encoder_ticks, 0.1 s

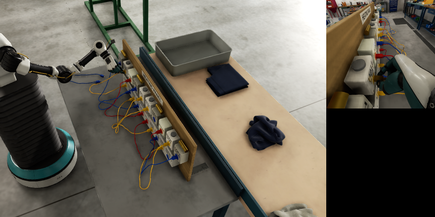R joints 48 8 66 -46 -96 120, 599 -453 197, 54 -37 -76, -55 -83 1, 0, tips 10 37 123, 16 60 126, 6 45 63, -10 43 56, -22 42 51. Torso joints 369. Base. Camera -302 -1785 1506, 48 49 -72, 74 -67 4
2596,2140,2800,1521,961,3412,0,10,37,123,16,60,126,6,45,63,-10,43,56,-22,42,51,369,0,0,2048

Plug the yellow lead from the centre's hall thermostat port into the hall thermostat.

2608,2139,2772,1525,977,3426,0,21,69,107,23,24,106,6,44,63,-10,44,55,-22,42,51,369,0,0,2048
